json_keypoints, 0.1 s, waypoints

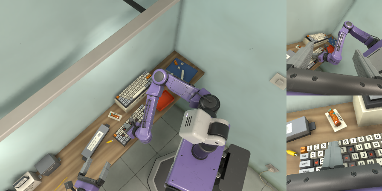R 471 -84 47, 73 -20 -65, -28 -96 -1, 0. L 428 207 386, 7 -99 -14, -91 -13 41, 94. Base. Camera 157 264 1376, 20 -40 -89, -91 -41 -3
{"right": {"points": [383.6, -59.9, 125.3, 474.0, -74.7, 47.1, 468.4, -93.9, 46.8]}, "left": {"points": [419.3, 325.8, 402.6, 376.6, 200.1, 409.0, 479.9, 214.4, 362.8]}, "base": [0.0, 0.0, 0.000]}

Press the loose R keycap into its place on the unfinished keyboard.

{"right": {"points": [386.2, -65.2, 107.4, 474.7, -79.6, 27.0, 469.3, -99.1, 27.1]}, "left": {"points": [418.6, 325.9, 401.3, 375.9, 200.3, 407.8, 479.0, 214.6, 361.2]}, "base": [0.6, 0.0, 0.000]}
